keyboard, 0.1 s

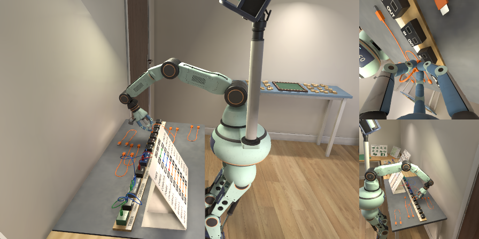R -158 755 1519, 56 82 -5, -33 28 90, 7, tips 0 -14 146, 3 2 144, -13 10 146. Base. Camera 843, 2 41 91, 100 -4 0

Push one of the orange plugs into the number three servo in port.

> x7 thumb -1 -1 0 index 2 1 1 middle -2 0 1
